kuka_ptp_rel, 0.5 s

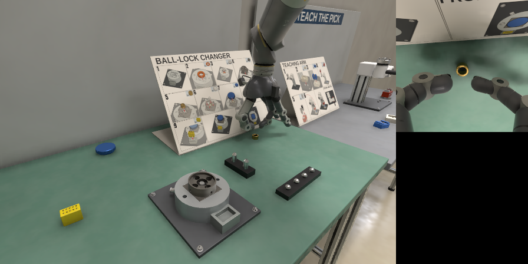R joints 1 71 -31 53 12 75 36, 769 -176 41, -1 0 -100, 9 -100 0, 24, tips 0 -25 158, 30 125 157, 0 23 160, -30 116 165. Torso joints 783. Base. Camera 232 264 337, 83 -35 -43, -39 -92 1

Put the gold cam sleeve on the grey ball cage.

PTP_REL {A1 0.52, A2 1.70, A3 0.37, A4 -1.12, A5 0.52, A6 -0.95, A7 0.38}
GRIP(24.4)
SET_ring({ring_x 0.0, ring_y 2.6, ring_z -1.4})
